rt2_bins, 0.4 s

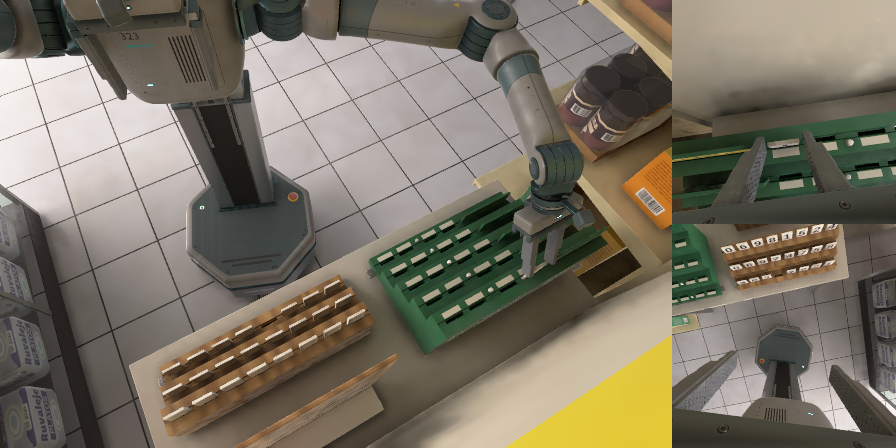R 359 54 643, 0 0 -100, 0 -100 0, 128. L 615 725 286, 41 15 -90, 35 -94 0, 51. Base. Camera 867 236 1150, -42 7 -90, 14 99 1

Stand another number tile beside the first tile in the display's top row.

0 128 128 128 128 128 128 0 122 72 133 128 128 128 154 128 128 128
